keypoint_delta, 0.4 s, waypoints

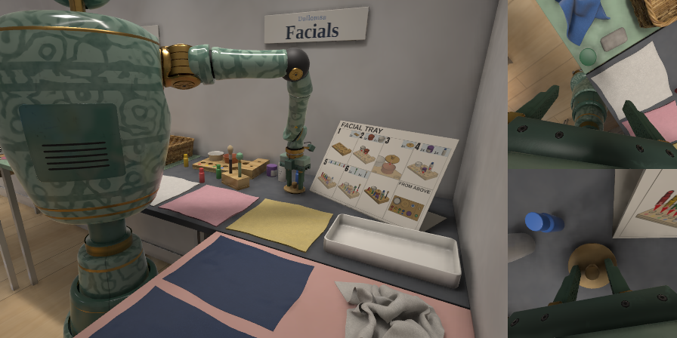R 163 421 1097, 6 100 6, 74 -1 -67, 42. L -567 220 1086, 0 100 0, 96 0 27, 110. Base. Camera 448, 0 31 95, 100 -1 0

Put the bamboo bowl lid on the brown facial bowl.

R500501500504499496497499503 L500500500 B500500500
